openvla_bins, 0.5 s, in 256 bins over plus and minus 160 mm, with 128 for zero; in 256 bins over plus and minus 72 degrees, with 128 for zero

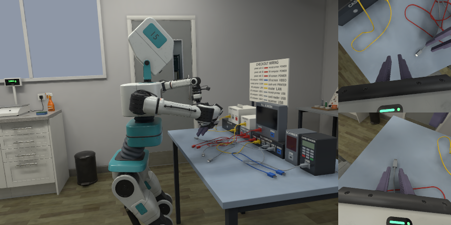R 213 146 1587, -28 62 73, 89 -12 44, 26. L 231 26 1732, 15 98 13, -20 16 -97, 22. Base. Camera 444, -5 -99 -15

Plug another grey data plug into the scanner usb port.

114 145 163 128 127 128 52 128 128 128 128 128 128 43 128 128 128
